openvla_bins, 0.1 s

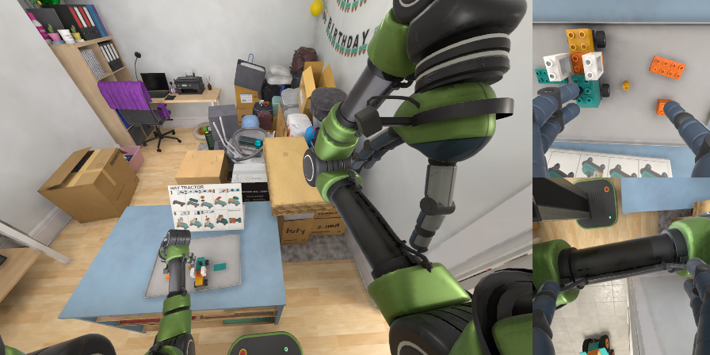R 180 23 266, 0 72 70, -8 -69 72, 126, tips 0 -75 146, 12 74 147, -12 74 147. L -397 399 835, 4 72 70, -100 5 0, 87, tips 0 54 146, 12 -51 147, -12 -51 147. Base. Camera 1794, 0 -72 -70

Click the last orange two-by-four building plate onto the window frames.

128 128 128 128 128 128 255 128 128 128 128 128 128 128 128 128 115 133 128 129 132 134 136 128 125 126 128 131 124 128 131 124 128 128 128
